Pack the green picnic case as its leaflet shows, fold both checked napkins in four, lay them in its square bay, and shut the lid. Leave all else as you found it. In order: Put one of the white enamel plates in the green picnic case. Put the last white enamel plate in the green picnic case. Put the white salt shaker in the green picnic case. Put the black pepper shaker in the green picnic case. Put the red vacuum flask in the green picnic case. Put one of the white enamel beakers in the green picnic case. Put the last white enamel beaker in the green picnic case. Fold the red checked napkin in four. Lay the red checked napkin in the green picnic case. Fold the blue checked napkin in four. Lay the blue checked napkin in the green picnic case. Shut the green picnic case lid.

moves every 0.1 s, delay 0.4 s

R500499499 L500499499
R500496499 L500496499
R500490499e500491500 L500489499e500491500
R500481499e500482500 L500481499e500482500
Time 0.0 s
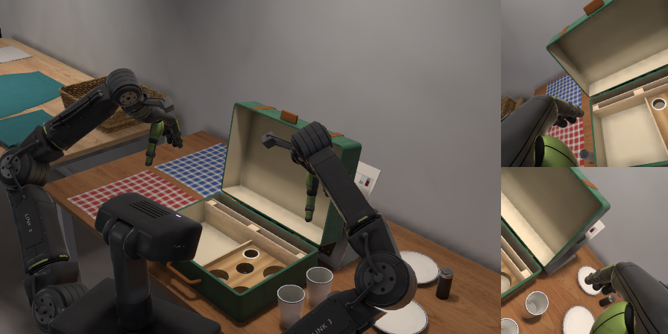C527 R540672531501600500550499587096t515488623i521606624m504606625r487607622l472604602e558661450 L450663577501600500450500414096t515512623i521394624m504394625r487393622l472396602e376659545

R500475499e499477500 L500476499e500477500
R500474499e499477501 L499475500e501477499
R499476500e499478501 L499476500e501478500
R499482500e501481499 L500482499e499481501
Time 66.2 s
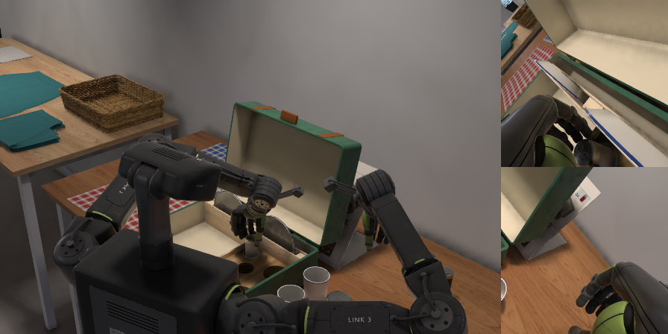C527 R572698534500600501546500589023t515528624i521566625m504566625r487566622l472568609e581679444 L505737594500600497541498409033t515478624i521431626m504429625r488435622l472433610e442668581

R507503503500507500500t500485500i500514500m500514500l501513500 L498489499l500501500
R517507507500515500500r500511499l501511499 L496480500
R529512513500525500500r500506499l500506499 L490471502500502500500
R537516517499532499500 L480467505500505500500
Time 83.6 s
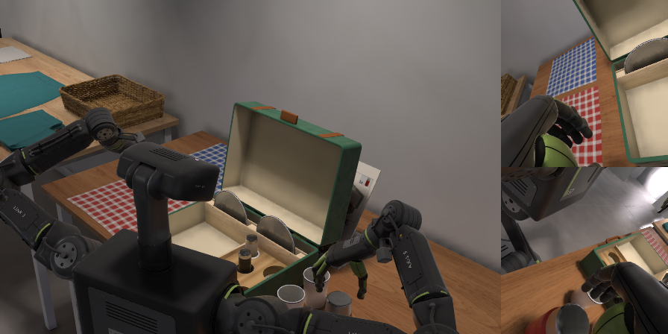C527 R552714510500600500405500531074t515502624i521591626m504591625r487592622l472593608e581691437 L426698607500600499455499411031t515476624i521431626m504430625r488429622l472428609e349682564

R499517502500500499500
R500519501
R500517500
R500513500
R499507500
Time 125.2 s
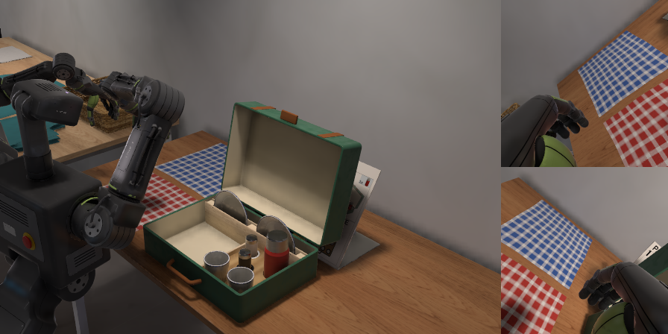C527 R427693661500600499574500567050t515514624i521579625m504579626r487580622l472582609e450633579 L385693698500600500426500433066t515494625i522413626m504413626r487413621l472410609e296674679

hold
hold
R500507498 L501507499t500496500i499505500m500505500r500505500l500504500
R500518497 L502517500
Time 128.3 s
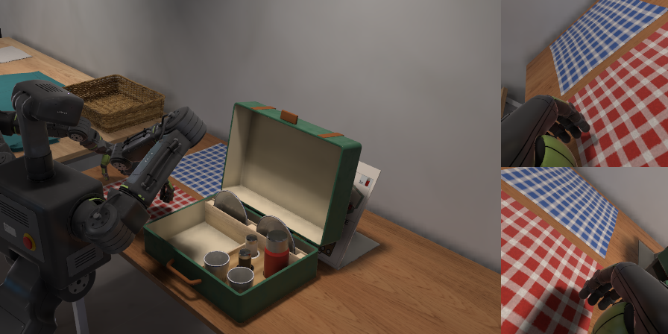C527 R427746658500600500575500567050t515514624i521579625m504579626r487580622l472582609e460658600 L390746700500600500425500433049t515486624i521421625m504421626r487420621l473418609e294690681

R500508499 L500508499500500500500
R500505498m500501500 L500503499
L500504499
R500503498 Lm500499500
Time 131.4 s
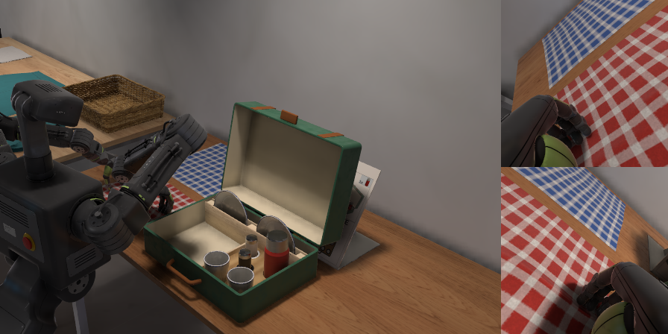C527 R428755659500600501574499567035t515519624i521570626m504570625r487568622l472571609e461664604 L390756700500600500425500433037t515481624i521427625m504431625r487430621l473427609e296693683

Rt500508500i500494500m500495500r500494500l501494500 Li500504500m500505500r500504500l500506500
R501503499t500508499i500494499m500495500r500494500l500494500 Lt501493500i500504500m500505500r500504500l500506500
Rt500508499i500493499m500495500r500494500l500495500 Lt501493500i500505500m500505500r500504500l500506500
Rt500508500i500494500m500495500r500494499l500495500 Lt501492499i500505500m500505500r500504500l500506500
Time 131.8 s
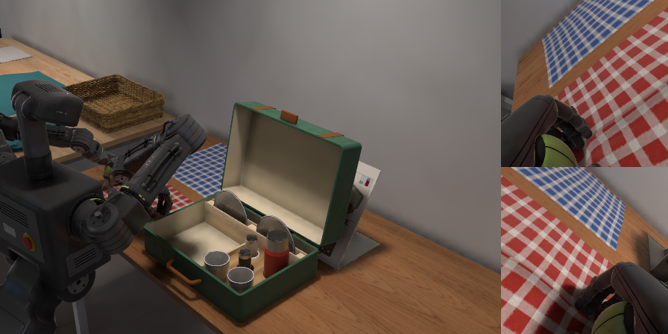C527 R427755659500600501574499567026t515522625i521563626m504564625r487561622l472564609e461664604 L390756700500600500425500433027t515477625i521431625m504437625r487436621l472433609e296693683

Rm500495500r500495499l500494500 L500503500t501491499i500505500m500505500r500505500l500506500
Rt501501500i500494499m500495500l500494500 Lt500492499i500505500m500505500r500505500l500506500
R502503499m500495500 L500502500t500494500i500505500m500506500r500505500l501506500
Rm500494500 Lt500494500i500505500r500505500
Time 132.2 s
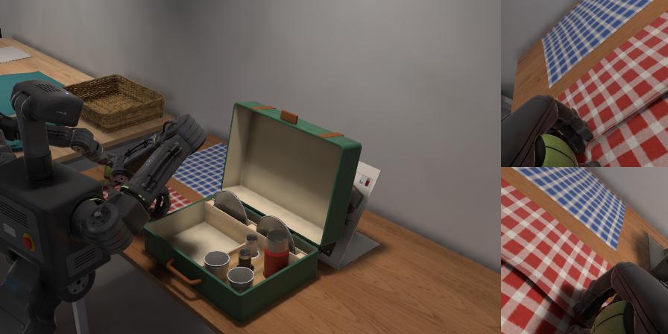C527 R427755658500600501574499567010t515530625i521554625m504556625r487552622l472556609e461665604 L390755700499600500425500433017t514473625i521437625m504444625r487442621l472442609e296693683

Rt501510498m500499499 Lt500493500i500506500r500505500
Rt501518495i499496498m500499498 Lt500497499i500507499m500502499r500504500
Rt502523493i499492497m500498498 Li500508499
Rt501519493i499493497m500497498 Lt500491498i500505498m500502499
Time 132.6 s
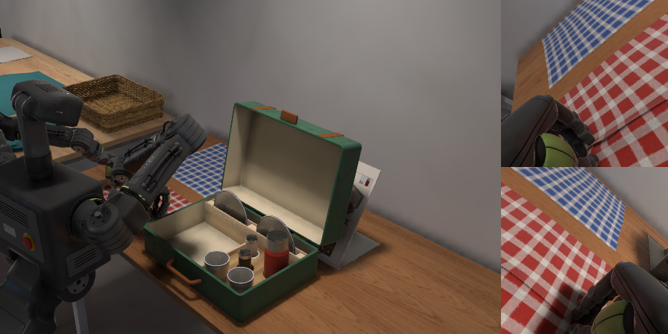C527 R428755659500600501574499567003t515531625i521548625m504551626r487547621l472549610e461664604 L390755700500600500425500433004t515466625i521442626m504450626r487448621l472449610e296693683

Rt502516494 Lt501483496i499507497m500503499
Rt502516494i498492496m500498499 Lt502477493i499510496m501505498
Lt502477492i499511496m501506497
Rt503514495
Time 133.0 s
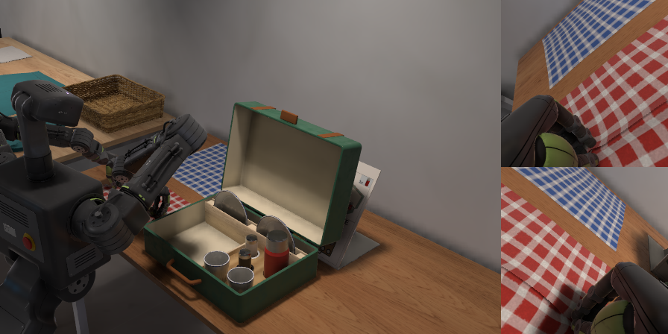C527 R428755659500600501574499567000t515538624i521547625m504549624r487547621l472549609e461665604 L390755700500600500425500433000t515465625i521446626m504453625r487453622l473451610e296693683

hold
hold
hold
hold
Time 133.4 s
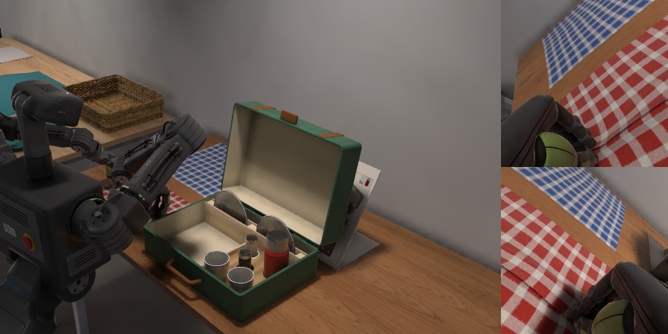C527 R427755659500600501574499567000t513542623i521548625m504548624r487547621l472549609e461665604 L390755700500600500425500433000t515462626i521447626m504452626r487453622l473451610e296693683

hold
R501500498 L499502499
R501494498e504504499 L499496499
R501487499e509505496 L500488499
R501482499i499490496e507499494 L500482498
R500482498 L500482498
R500488498 L500488498
L500495499
hold
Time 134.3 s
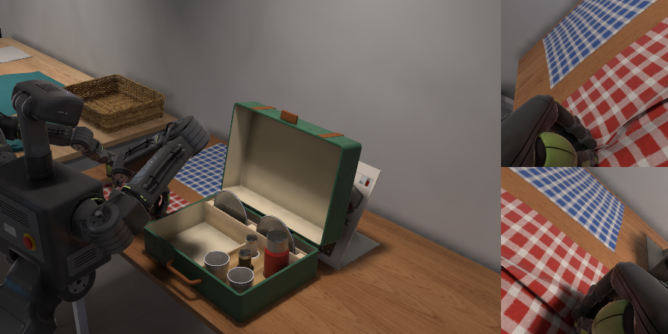C527 R428753659501600501574499567000t513542623i521549625m504548624r487547621l472549609e463666603 L390754700499600500425499433000t515462625i521447626m504451626r487453622l473451610e296693682

Rt503509496i500494497m500498499r500504500l500504500
Rt502500500i500499500m500501501
Rt501498500i501500500m500502501l500504500
Rt501492501i500507501m500509502r500508502l499507501
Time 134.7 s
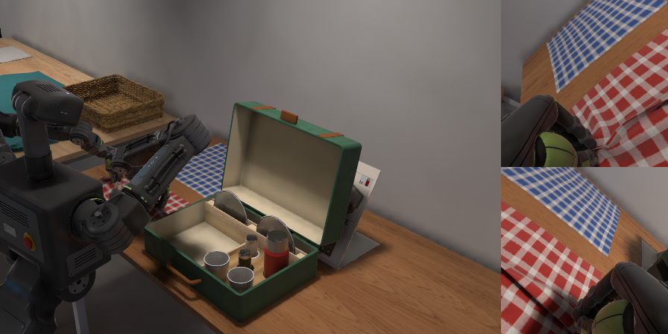C527 R428748658501600501574499567000t513543623i521549625m504548624r487547621l472549609e464664601 L390749700499600500425499433000t515462625i521447626m504451626r487453622l473451610e295692682

R500499499t500481502i501521502m499518502r500519502l498518502
Rt501475501i501532502m500527501r500522501l500525500
Rt500480500i500523499m501519499r500521499l501521499
Ri499512498m501513499
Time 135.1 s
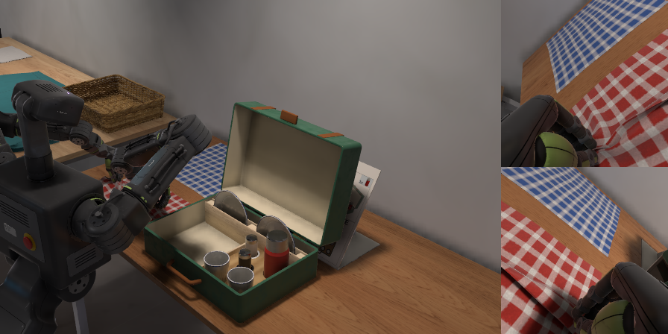C527 R428748658500600501574499567000t514541623i521550626m504549625r487551621l472552609e464664601 L390749700499600500425499433000t515462625i521447626m504451626r487453622l473451610e295692682

Rt501497500i499503498r500507499l501506499
Rt501499500
hold
hold
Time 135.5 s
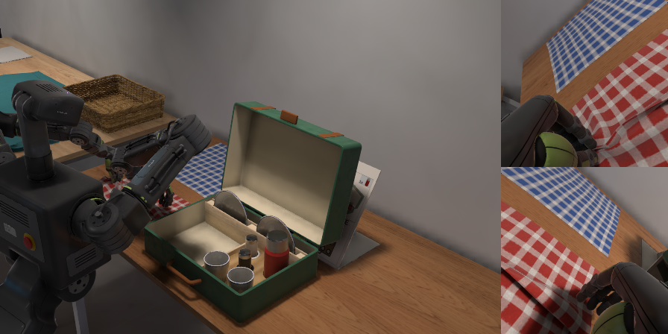C527 R428748659500600501574499567044t514517625i522577627m504575626r487574623l472577610e464664601 L390749700499600500425499433000t515462625i521447626m504451626r487453622l473451610e295692682

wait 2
R499502499
R498508498
R497513498499501501500
R496514498
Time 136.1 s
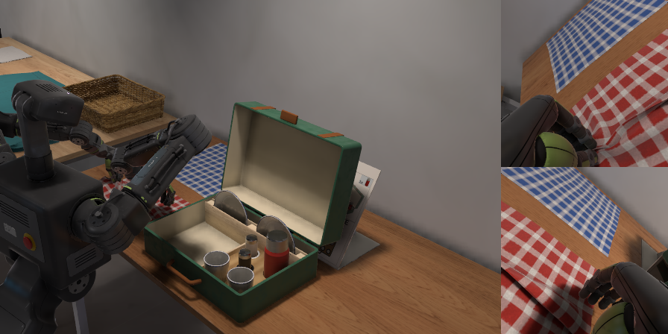C527 R428748659500600501574499567051t515513624i521580625m504580626r487581622l473583609e464664601 L390749700499600500425499433000t515462625i521447626m504451626r487453622l473451610e295692682

R497512498
R499507498
R500504498
hold
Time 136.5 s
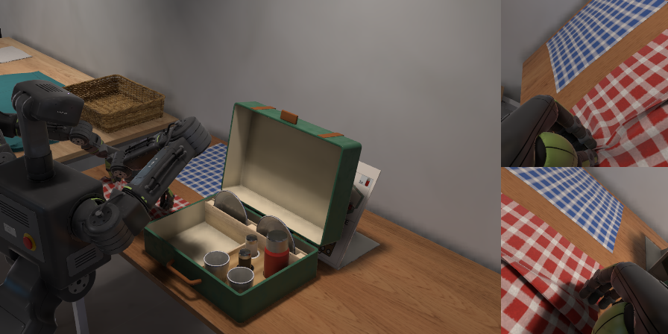C527 R427752658500600500575500567051t515513624i521580625m504580626r487581622l473583609e463666603 L390749700499600500425499433000t515462625i521447626m504451626r487453622l473451610e295692682

R500503498
Ri500501500
hold
hold
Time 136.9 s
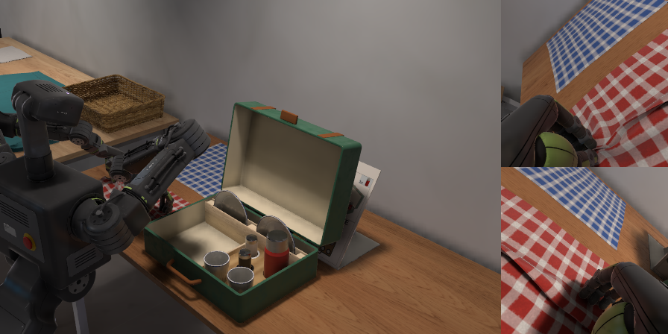C527 R426755658500600500575500566051t515513624i521580625m504580625r487581622l473583609e463668605 L390749700499600500425499433000t515462625i521447626m504451626r487453622l473451610e295692682

Rt500505500i500495500m500495500r500495500l500496500
hold
Rt500505500r500495500l500496500
Rt500504500i500495500m500496500r500495500l500496500
R500502497t500504500m500496500r500495500l500496500
Rt500504500i500495500m500496500r500495500l500495500
Rt500504500i500496500m500496500r500495500l500495500
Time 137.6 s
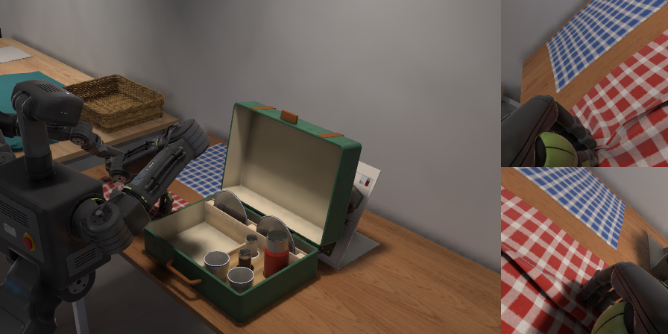C527 R426755658500600501575499566046t515516624i521577625m504577625r487577622l473580609e462668605 L390749700499600500425499433000t515462625i521447626m504451626r487453622l473451610e295692682

R500503498t500504500i500496500m500496500r500495500l500495500
Rt500505500i500496500m500496500r500495500l500495500
Rt500505500i500496500m500496500r500495500l500495500
R500502498t500506500i500496500m500496500r500495500l500495500
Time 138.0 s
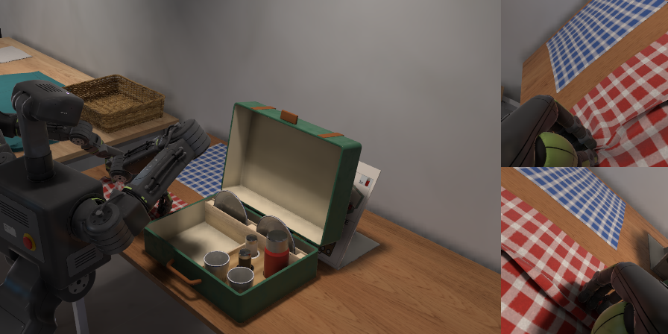C527 R426755658500600500575500566038t515519624i521573625m504572625r487571622l472575609e463668605 L390749700499600500425499433000t515462625i521447626m504451626r487453622l473451610e295692682

Rt500506500i500496500m500496500r500495500l500495500
Rt500506499i500496500m500496500r500494500l500495500
Rt500506499i500496500m500496500r500494500l500495500
R501503498t500506500i500496500m500496500r500494500l500494500
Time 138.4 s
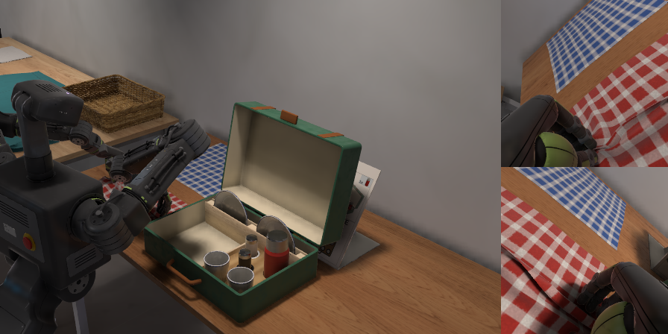C527 R426755658500600500575500566031t515522625i521569625m504567625r487565622l472568609e463668605 L390749700499600500425499433000t515462625i521447626m504451626r487453622l473451610e295692682

R500503497i500496500m500496500r500494500l500494500
Rt500504500i500496500m500496500r500494500l500494500
Rt500505500i500495500m500496500r500494500l500494500
Rt500505500i500495500m500495500r500495499l501494500
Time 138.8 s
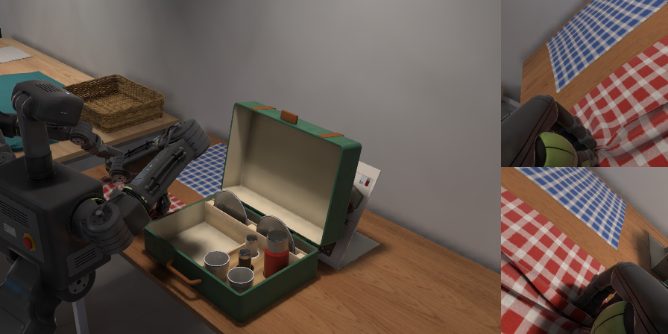C527 R426755658500600500575500566021t515528624i521566625m504563625r487559622l472562609e463668605 L390749700499600500425499433000t515462625i521447626m504451626r487453622l473451610e295692682

Rt500506500i500494500m500495500l501495500
R500503498t500502499i500494499m500495500
Ri500494500m500495500
Ri500494500m500495500
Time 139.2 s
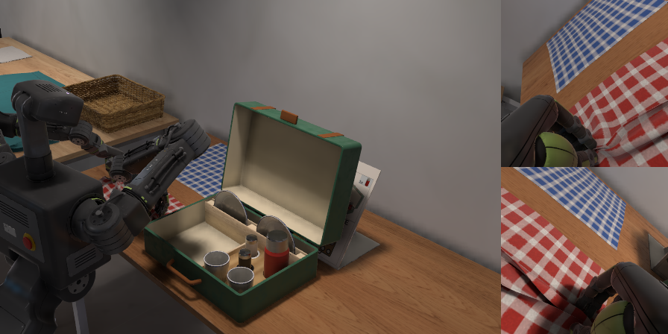C527 R426755658500600500575500566012t515533625i521561626m504558625r487550622l472554610e463668605 L390749700499600500425499433000t515462625i521447626m504451626r487453622l473451610e295692682

Ri500494500m500501500
Ri500494499m500502500
Rt500508498i500496498m500498499
Rt501514496i499494497m500496499
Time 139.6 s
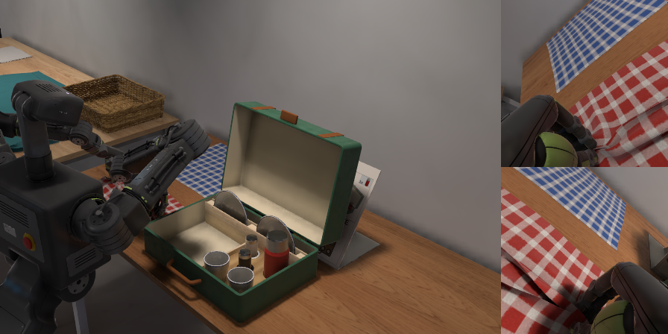C527 R426755658500600500575500566005t515533625i521555626m504552625r487547621l473549610e463668605 L390749700499600500425499433000t515462625i521447626m504451626r487453622l473451610e295692682

Rt502519494i499492496m500495498
Rt502519494
hold
hold
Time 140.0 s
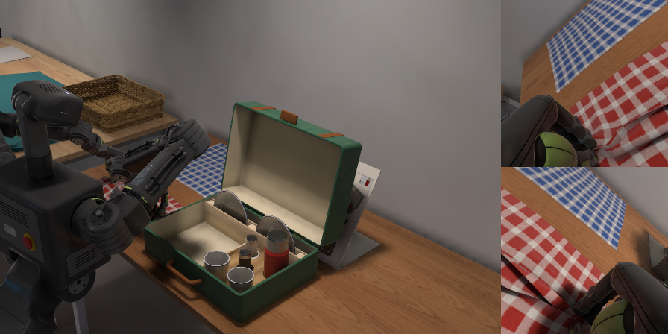C527 R426755658500600500575500566003t515533624i521550626m504552625r487547621l473549610e463668605 L390749700499600500425499433000t515462625i521447626m504451626r487453622l473451610e295692682

R501493499
R501487498
R501483498
R500483498m501495498
R500489499i498491496
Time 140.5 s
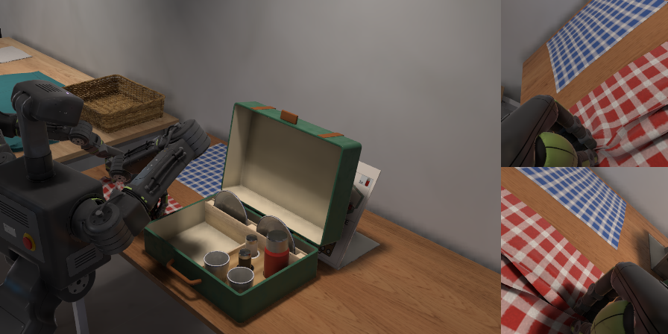C527 R426755658500600500575500566000t515536624i521550625m504550625r487547621l473549610e463668605 L390749700499600500425499433000t515462625i521447626m504451626r487453622l473451610e295692682

hold
R500498499
hold
hold
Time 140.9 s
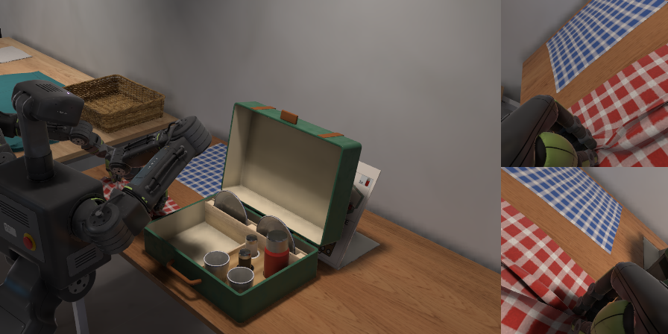C527 R426749658500600500575500566000t515538624i522551625m504549625r487547621l473549610e463665602 L390749700499600500425499433000t515462625i521447626m504451626r487453622l473451610e295692682

hold
R500503499
R500509499501500499500
R500513499
R500514498501500499500
R500512499
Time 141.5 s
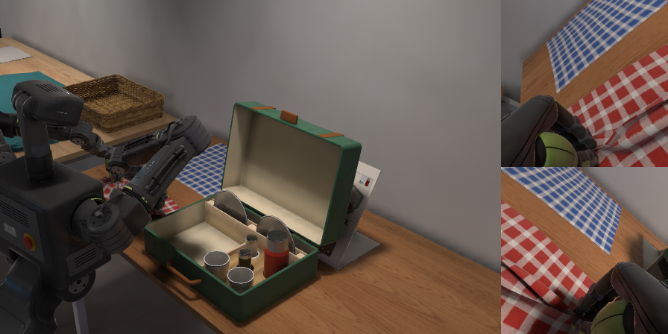C527 R426748658500600500575500566000t515538624i520551625m504549625r487547621l473549610e463665602 L390749700499600500425499433000t515462625i521447626m504451626r487453622l473451610e295692682

R500507499
R501504499
R501503498
hold
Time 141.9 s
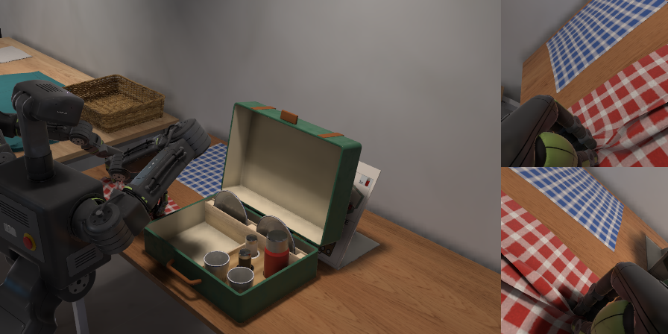C527 R426754658501600501575499566000t515538624i520551625m504549625r487547621l473549610e463668604 L390749700499600500425499433000t515462625i521447626m504451626r487453622l473451610e295692682

hold
Rt502513495i500494498m500499499r500503501l499503500
Rt501498499i501508501m500512501r500509501l496513502
Rt500482501i501522501m500526502r500528501l498527501
Rt500476501i501527501m500528501r499529501l501528499
Rt500479500i500525500m500523500r501519499
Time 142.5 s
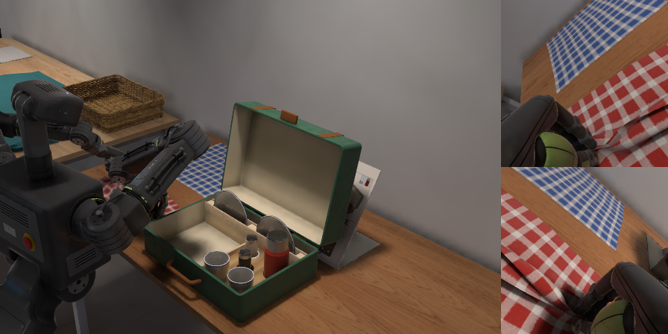C527 R426755658501600501575498566000t515538624i520551625m504549625r487547621l473549610e463669605 L390749700499600500425499433000t515462625i521447626m504451626r487453622l473451610e295692682

Rt500484499i500521498m500517499r501509499l502509498
Rt500489499i500515498m500511499
Rt500491500i500506500
Ri500496501m500501500
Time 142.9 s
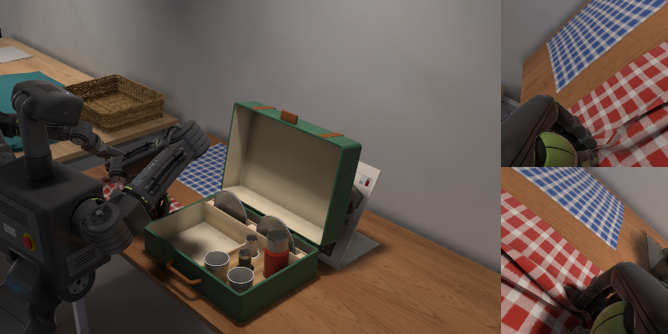C527 R426755658501600502575498566028t515524624i521567625m504570625r487572623l470574611e463669605 L390749700499600500425499433000t515462625i521447626m504451626r487453622l473451610e295692682

Rt500506501m500500501r500499500l500499500
Rt501515500i500492501m500496501
Rt501521498i500491500m500494500
Rt501518498r500499500l500499500
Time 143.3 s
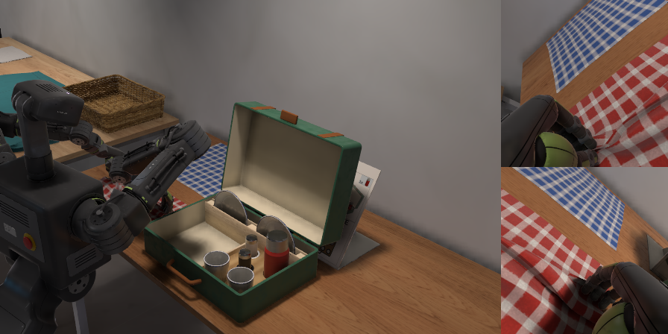C527 R426755658501600501575498566060t515512623i521587624m504586624r487581622l472583609e463669605 L390749700499600500425499433000t515462625i521447626m504451626r487453622l473451610e295692682

Ri500494499m500494500r500496500l500496500
Rt499485502i500503501m500498501r500501500l500501500
Ri500505501
Rt499484502i500507501
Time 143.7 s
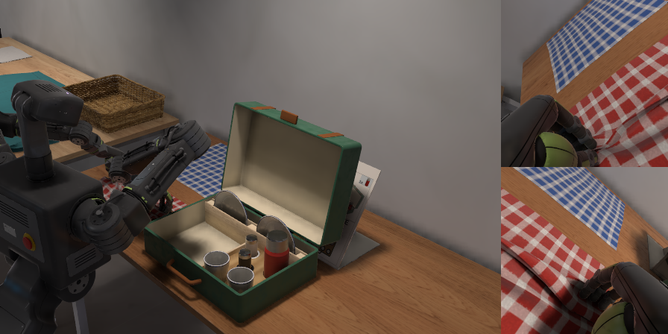C527 R426755658501600501575499566044t516522623i521579625m504584625r488580622l472582609e463669605 L390749700499600500425499433000t515462625i521447626m504451626r487453622l473451610e295692682

Rt500488501
Rt500490501i500501500
Rt500491500i500499499
Ri500498500
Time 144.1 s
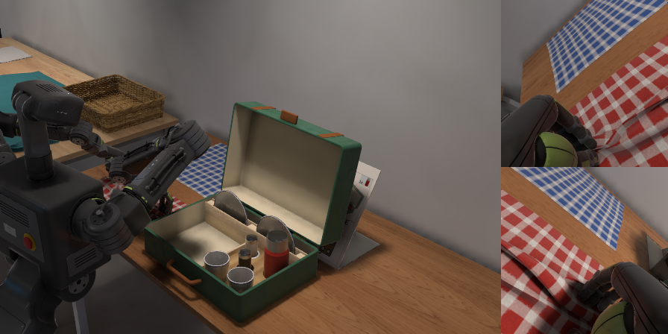C527 R426755658501600502575498566042t515522624i521578626m504580625r487580622l472582609e463669605 L390749700499600500425499433000t515462625i521447626m504451626r487453622l473451610e295692682

Rt500494500i500499500
Rt500497500
Rm500501501
Rt500499500
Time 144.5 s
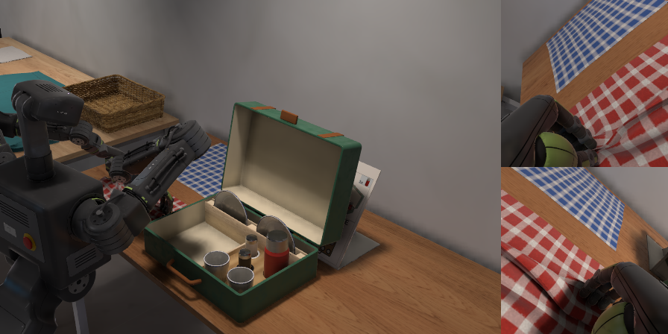C527 R426755658501600501575498566052t515514625i521582626m504580625r487581622l472583609e463669605 L390749700499600500425499433000t515462625i521447626m504451626r487453622l473451610e295692682

Rt501488500i500511500m500513501r500511500l501508500
Rt501475498i500518501m500526500r500518499l500516496
Rt501474496i500515500m500529498r500516499
Rt500489498i500509499m501524498r500511500l500508496
Rt499503501i500504499m501513497r500505500
Rt499507503i500503500m500505499
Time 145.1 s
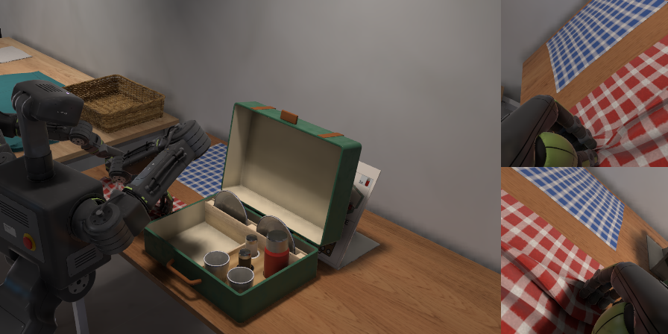C527 R426755658501600501575498566060t515507624i521583626m504582625r487584622l472586609e463669605 L390749700499600500425499433000t515462625i521447626m504451626r487453622l473451610e295692682

Rt500502501i500501500r500499500
Rt500508502i500495501m499492502r500496500l499501500
Rt500515504i500491502m500488503
Rt500520504i500487501m500487502r500496500l499499500
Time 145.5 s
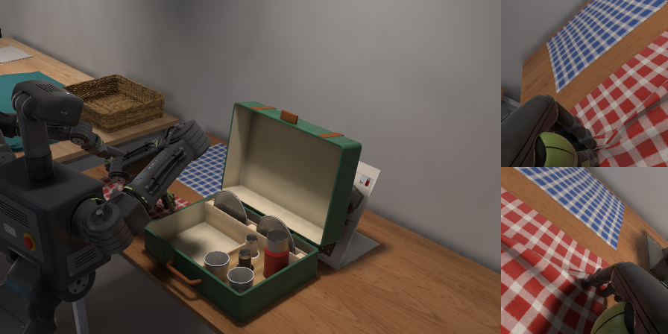C527 R426756658502600501575498566096t515486622i521601625m505612624r487602622l473597606e463669605 L390749700499600500425499433000t515462625i521447626m504451626r487453622l473451610e295692682

Rr500497500
Rl500499501
Rt501506501i500499500m500497500r500497500l500498501
Rt501501500i500502500m500498500r500497500
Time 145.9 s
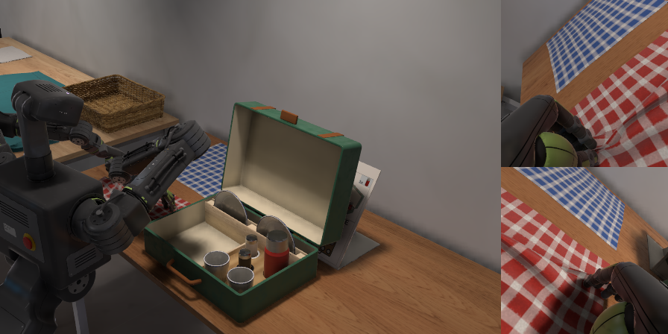C527 R426755658501600501575498566095t515492624i521599626m504607625r487599622l472598606e463669605 L390749700499600500425499433000t515462625i521447626m504451626r487453622l473451610e295692682

R501502499t501499499i500503499m500499500
Rt501498499i500503499
Rt501498499r500498500l500499501
Rm500499500r500497500l500498501
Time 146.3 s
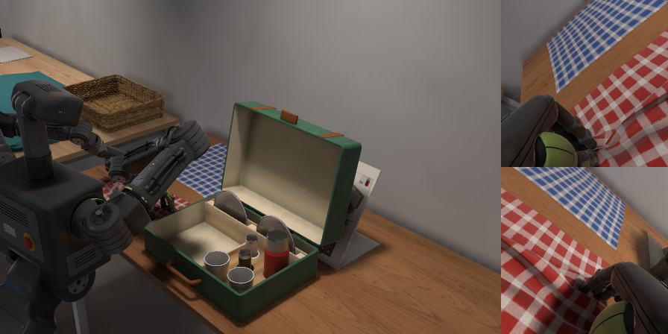C527 R426755658501600501575499566077t514501626i521589627m504599625r488594621l472595607e463669605 L390749700499600500425499433000t515462625i521447626m504451626r487453622l473451610e295692682

hold
Ri500499500l500498501
Rr500499500
R500497499t501503500i500498500m500498500
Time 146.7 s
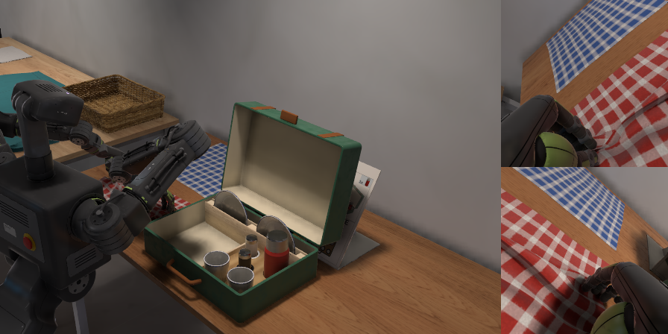C527 R426755658501600501575498566081t514499625i521592626m504598625r488592621l472594607e463669605 L390749700499600500425499433000t515462625i521447626m504451626r487453622l473451610e295692682

R500491498t501509501i500495500m500497500
R500487498t501516501i500492500m500495500r500499500l500499500
R501489499t501516500i500491500m500494500r500498500l500498501
R502492500t500500499i500496500m500492500r500492500l500494501
R501496500500500501500t499503499i500495500m500488501r500489500l500494500
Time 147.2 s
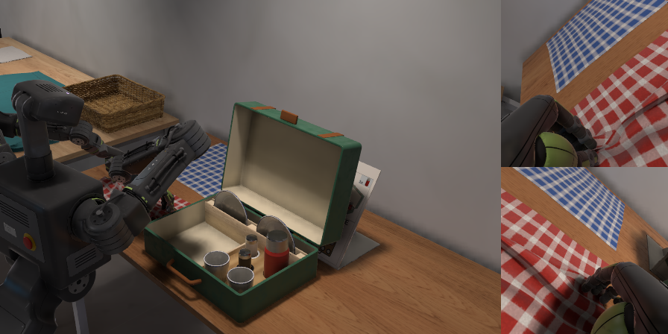C527 R426755658501600501575499566078t515500625i521590626m504597625r488590621l472591608e463669605 L390749700499600500425499433000t515462625i521447626m504451626r487453622l473451610e295692682

Rt499500499m500488500r500495500
Rm500495500r500496500l500496500
Ri500498500
Rt500507499i500495499m500498499r500496500l500495500
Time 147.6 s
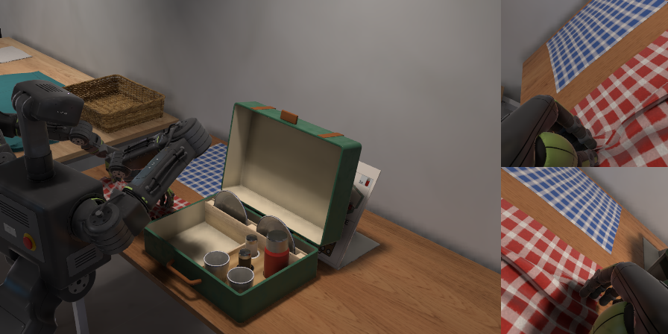C527 R426751658501600501575499566056t516514625i521582626m504590625r488587621l472588609e463667603 L390749700499600500425499433000t515462625i521447626m504451626r487453622l473451610e295692682

R501501500t500501500i500499500m500499500
R502503502t500506500i500496500m500497500
R503505503t500501500i500500501m500496500
R503507502t500505500i500497500m500499500
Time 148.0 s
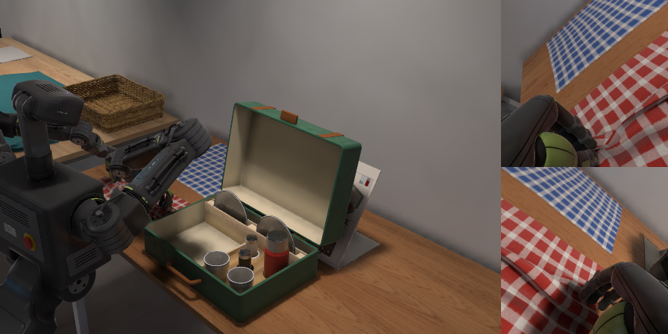C527 R426751658500600501575499566049t515514624i521578626m504581625r488578622l472581609e464667603 L390749700499600500425499433000t515462625i521447626m504451626r487453622l473451610e295692682

R502506500499500500500t500499500i500501500m500498500
R500504499
R500503499
R500503499
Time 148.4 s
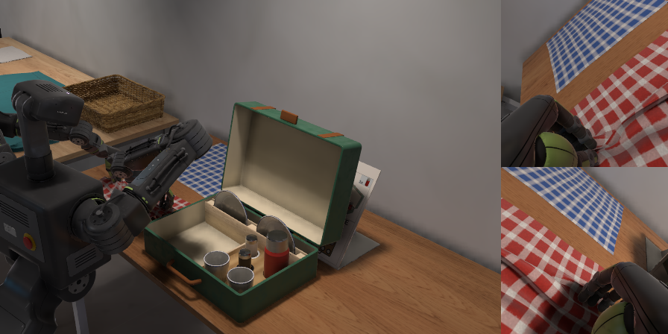C527 R427752660500600501575499566041t515519624i521574626m504577625r488576622l472578609e464668603 L390749700499600500425499433000t515462625i521447626m504451626r487453622l473451610e295692682

R500502499
R500503499
hold
hold
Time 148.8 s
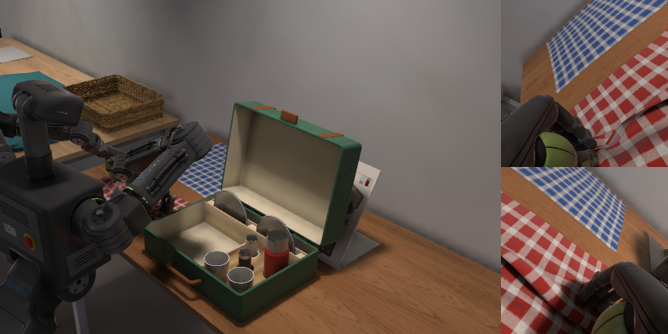C527 R428755660500600500575500566041t515519624i521575626m504575625r488576622l472578609e464670604 L390749700499600500425499433000t515462625i521447626m504451626r487453622l473451610e295692682

Rt500504500i501495500m500496500r500495500l500494500
hold
Rt500504500i500495500m500496500r500495500l500495500
Rt500504500i500495500m500496500r500495500l500495500
R499503497500500500500t501504500i500495500m500496500r500495500l500495500
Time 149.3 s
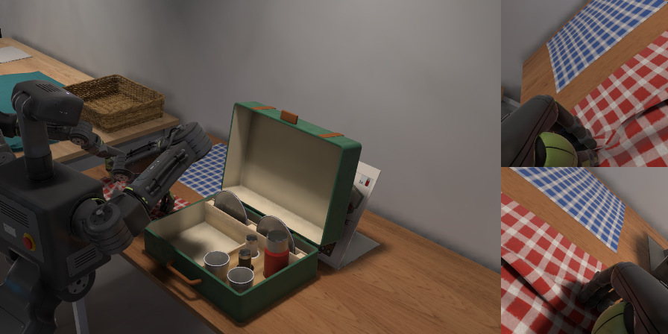C527 R428755660501600500575499566041t515518624i521574625m504575625r488576622l472578609e464670605 L390749700499600500425499433000t515462625i521447626m504451627r487453622l473451610e295692682

Rt501504500i500494500m500496500r500495500l500495500
R500503498t501505500i500494500m500496500r500495500l500495500
Ri500494500m500496500r500495500l501495500
Rt500505500i500494500m500496500r500495500l501495500
